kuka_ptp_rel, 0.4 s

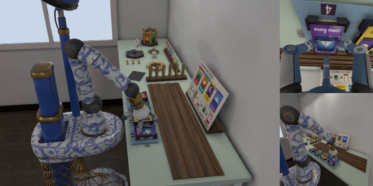R joints -18 -14 -45 141 0 32 -90, 359 -112 53, 32 0 -95, 42 89 15, 61, tips 0 -41 147, 34 24 146, -28 16 145. Torso joints 439. Base. Camera 206 -1128 895, 9 85 -52, 99 -11 0

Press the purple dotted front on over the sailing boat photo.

PTP_REL {A1 -1.24, A2 1.65, A3 -1.98, A4 0.71, A5 2.17, A6 -1.99, A7 -2.51}
GRIP(45.9)
